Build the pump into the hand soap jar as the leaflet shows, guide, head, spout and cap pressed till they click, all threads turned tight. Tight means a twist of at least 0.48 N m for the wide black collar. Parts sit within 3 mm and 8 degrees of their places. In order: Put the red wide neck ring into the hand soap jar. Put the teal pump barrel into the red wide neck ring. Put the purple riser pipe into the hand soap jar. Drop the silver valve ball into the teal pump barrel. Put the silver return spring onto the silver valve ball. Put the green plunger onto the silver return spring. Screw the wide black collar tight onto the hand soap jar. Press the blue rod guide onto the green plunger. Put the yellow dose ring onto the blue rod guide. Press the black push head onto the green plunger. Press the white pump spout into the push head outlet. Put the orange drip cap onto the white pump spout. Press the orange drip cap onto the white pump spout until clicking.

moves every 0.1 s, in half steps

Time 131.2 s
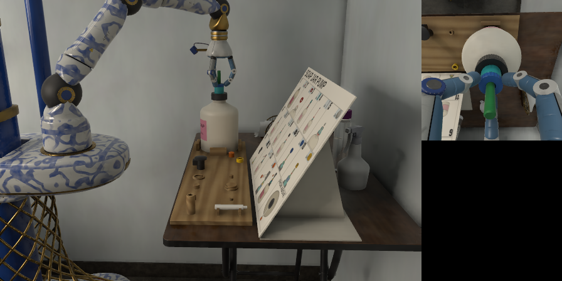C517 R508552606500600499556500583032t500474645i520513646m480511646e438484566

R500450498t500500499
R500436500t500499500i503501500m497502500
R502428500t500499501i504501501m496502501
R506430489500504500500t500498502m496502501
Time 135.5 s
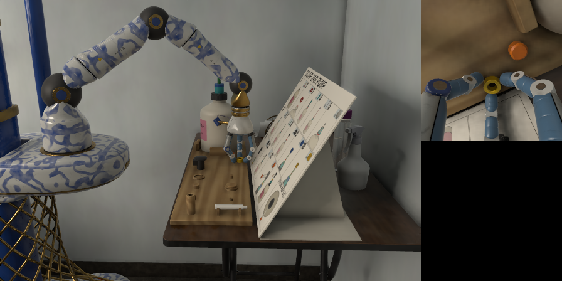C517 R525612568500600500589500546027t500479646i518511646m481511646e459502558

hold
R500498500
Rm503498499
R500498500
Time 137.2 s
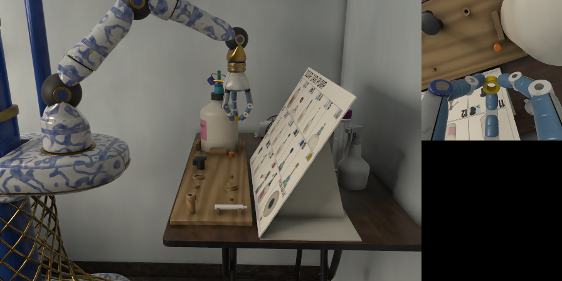C517 R521574576501600501578499562020t500482646i515509645m484509645e447488556

R485400536498482500500
R483402538498482502500
R482404542500482502500
R481406545500482502500
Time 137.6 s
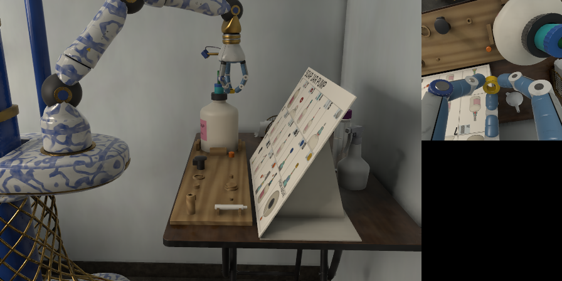C517 R517553585501600500569500572020t500482646i515509645m484509645e441483557

R478410552500482502500
R474418561500482500500
R469436570500482500500i497499500
R468456572500482502500
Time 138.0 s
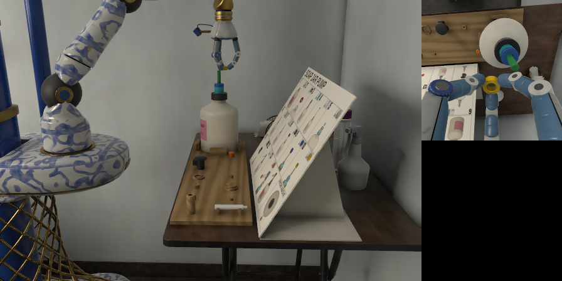C517 R511536598501600500559500581021t500482646i516509646m484509645e439483561

R475484558500486502500
R483508538500492500500
R492514520500496500500i497499498
R497508507
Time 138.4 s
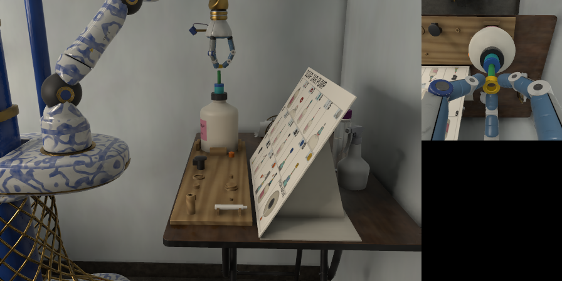C517 R508537606500600500554500584020t500482646i515509646m484509645e439484565

hold
hold
hold
R500502500
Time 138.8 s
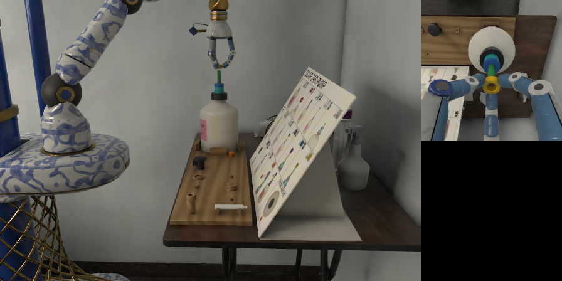C517 R508537605500600500554500584020t500482646i515509645m484509645e439484565

R498504500
R498506500
R500506500
R500508500
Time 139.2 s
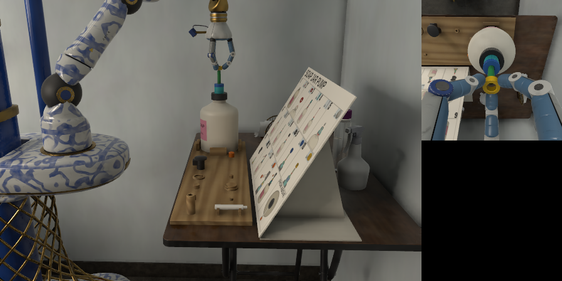C517 R508539605500600500554500584020t500482646i515509645m484509645e438484564

R500508500
R500506500
R500508500
hold
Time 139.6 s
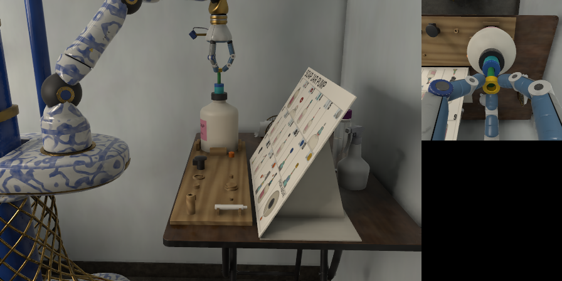C517 R508541606500600500554500584020t500482646i515509645m484509645e438484564

hold
hold
R500518498
R500534498
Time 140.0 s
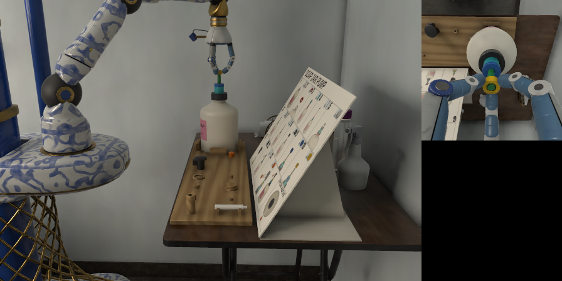C517 R508543605500600500554500584020t500482646i515509645m484509645e438484564

R500540500
R500538500
R500526500
R500514500
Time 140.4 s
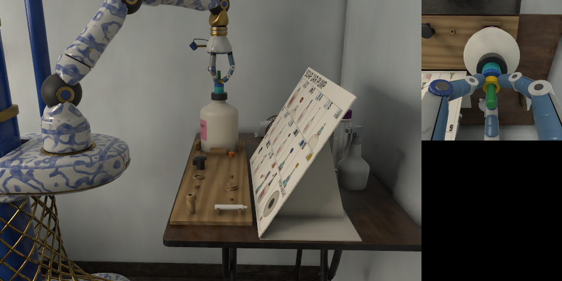C517 R508550605500600500554500584020t500482646i515509645m484509645e438484564

hold
hold
hold
Rt500501499i499499499m502499499
Rt500501500i499500500m501500500
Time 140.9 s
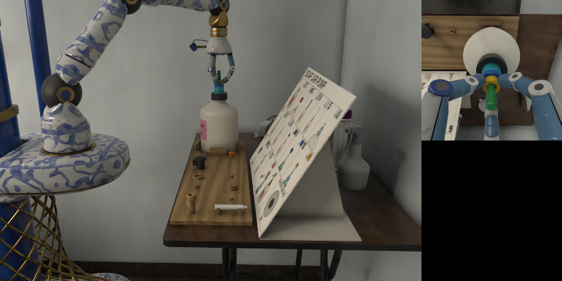C517 R508551606500600500554500584021t500481646i516509645m484509646e438484564

Rt500499500i501501500m499501500
Rt500498500i501501500m498501500
Rt500497500i502501500m498501500
Rt500497500i503501500m497501500
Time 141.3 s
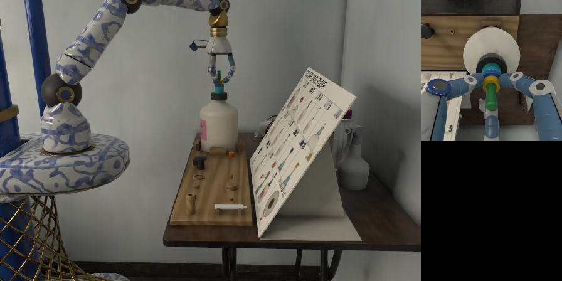C517 R508551606500600500554500584025t500479646i517510646m482511646e438484564

Rt500491500i508505500m492504500
Rt500486501i513507501m487507501
hold
hold
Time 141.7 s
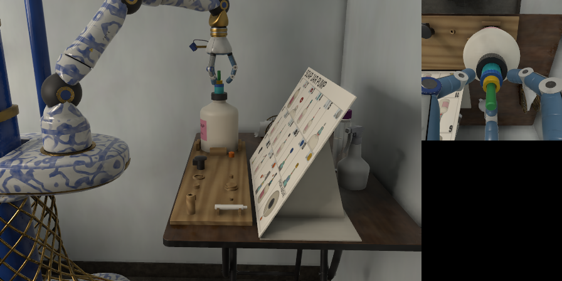C517 R508551606500600500554500584052t500465647i529517646m471517647e438484564

Ri503502500
Ri502501500
hold
R500498500
R500494500
R498490498
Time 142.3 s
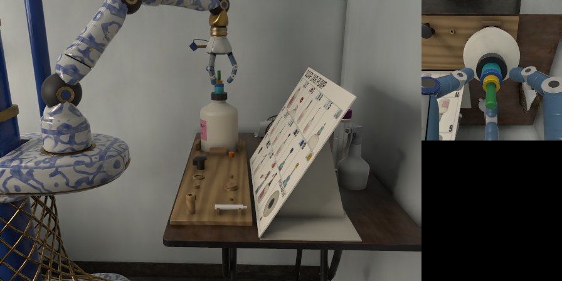C517 R508550606500600500554500584055t500464647i531518646m469518647e438484564

R498482498
R500470500
R502458500
R500450500
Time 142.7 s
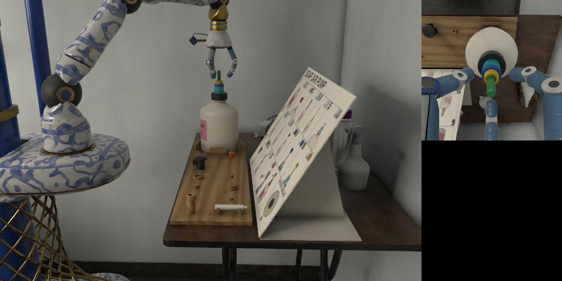C517 R508545605500600500554500584055t500464647i531518646m469518647e438483564

R496450493
R494452481
R488472460
R478504435
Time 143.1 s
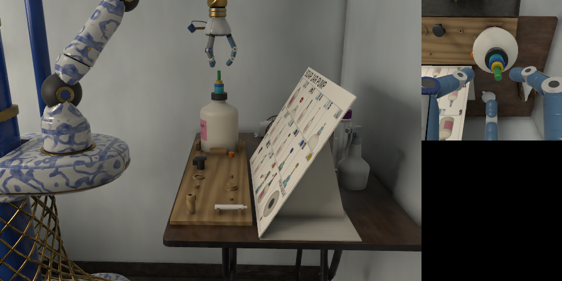C517 R507535602501600500554500584055t500464647i531518646m469518647e436481561

R473534420
R473554418
R474568422
R474574426
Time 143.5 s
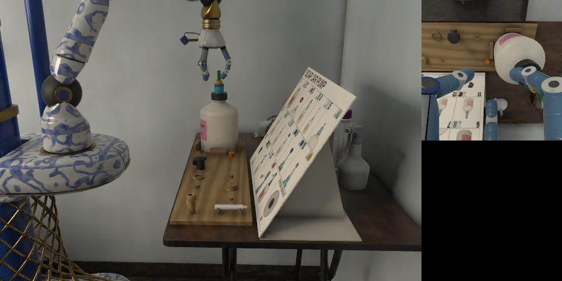C517 R501546584500600500554500584056t500464647i531518646m469518647e427473552

R477578429
R478582433e485492489
R479586437
R480588441
